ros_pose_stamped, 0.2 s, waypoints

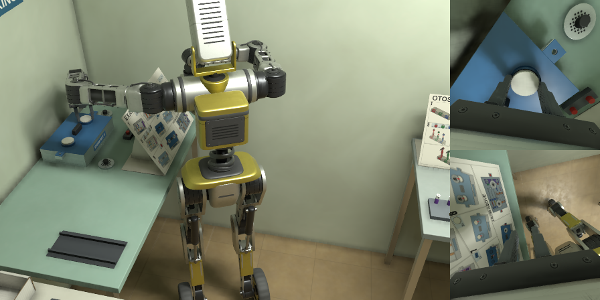R 301 40 1021, 0 0 -100, -40 -92 0, 26. L 479 507 909, 3 1 -100, 7 -100 -1, 50. Base. Camera -1438 293 2105, 78 -17 -61, -23 -97 -1
right_pose: {position: {x: 0.3007, y: 0.0398, z: 1.0212}, orientation: {x: -0.979, y: 0.205, z: 0.001, w: 0.000}}
right_gripper: {position: 0.0258}
left_pose: {position: {x: 0.4791, y: 0.5074, z: 0.9094}, orientation: {x: -0.999, y: -0.034, z: -0.013, w: 0.003}}
left_gripper: {position: 0.0503}
base: {forward: 0.0000, left: 0.0000, turn_left: 0.000}

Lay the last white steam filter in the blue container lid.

right_pose: {position: {x: 0.3005, y: 0.0399, z: 1.0213}, orientation: {x: -0.979, y: 0.205, z: 0.001, w: 0.000}}
left_pose: {position: {x: 0.4784, y: 0.5073, z: 0.9089}, orientation: {x: -0.999, y: -0.034, z: -0.002, w: 0.003}}
left_gripper: {position: 0.0477}
base: {forward: -0.0001, left: 0.0000, turn_left: 0.000}
